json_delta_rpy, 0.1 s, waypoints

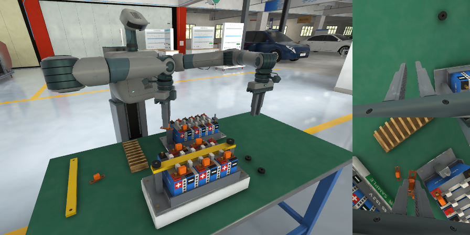R 497 -99 182, 0 -1 -100, -52 85 0, 13. L 701 328 177, -1 0 -100, -28 -96 0, 21. Base. Camera 1059 -518 538, -69 59 -42, 65 76 -2

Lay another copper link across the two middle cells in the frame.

{"right": {"position": {"x": 2.1, "y": 47.6, "z": 7.5}, "rotation": {"roll": 0.3, "pitch": 0.1, "yaw": 12.2}, "grip": 0.00}, "left": {"position": {"x": -0.2, "y": -0.6, "z": 0.4}, "rotation": {"roll": 0.2, "pitch": -0.5, "yaw": 0.0}}, "base": {"forward": -0.2, "left": 0.2, "turn_left": 0.0}}
